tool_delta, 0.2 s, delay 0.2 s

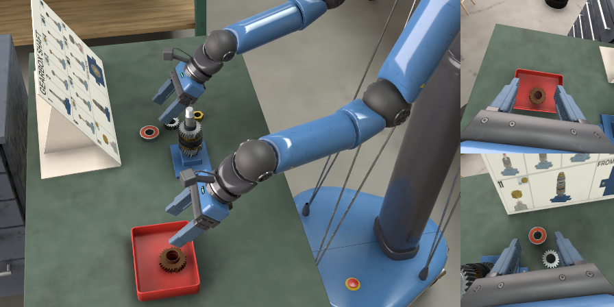R -141 1072 1176, -64 74 -19, -29 0 96, 65. L -79 998 757, -66 74 -10, -15 0 99, 68. Base. Camera 1155, 2 72 69, 100 -3 0

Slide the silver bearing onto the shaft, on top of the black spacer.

R509497536500500500500 L500500501 B500500500
